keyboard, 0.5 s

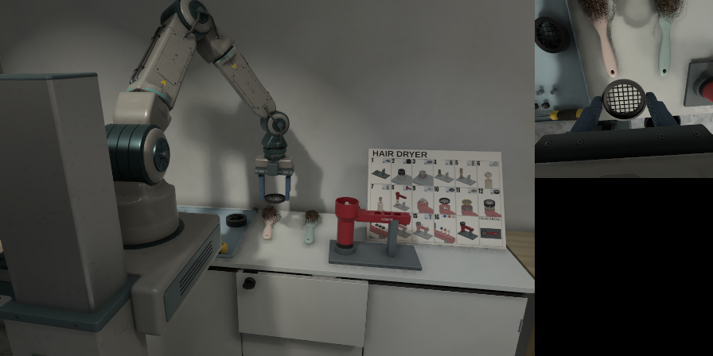R 16 400 1072, -1 100 0, 98 1 -18, 65. Base. Camera 557, -1 31 95, 100 2 0

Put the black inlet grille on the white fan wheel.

> d103 r35 s42 x6
